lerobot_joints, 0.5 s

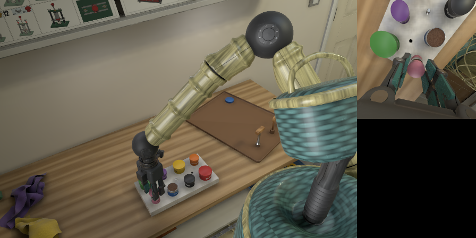R joints 141 -13 56 109 -37 -45 145, 476 273 93, 0 0 -100, -90 -45 0, 36. Torso joints 518. Camera -193 346 949, 75 -21 -63, -32 -94 -7
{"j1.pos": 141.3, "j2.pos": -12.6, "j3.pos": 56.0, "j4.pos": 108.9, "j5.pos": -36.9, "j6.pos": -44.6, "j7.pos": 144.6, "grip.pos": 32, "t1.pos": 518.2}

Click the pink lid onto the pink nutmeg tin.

{"j1.pos": 140.5, "j2.pos": -14.2, "j3.pos": 54.4, "j4.pos": 109.3, "j5.pos": -37.3, "j6.pos": -42.0, "j7.pos": 144.8, "grip.pos": 23, "t1.pos": 518.1}
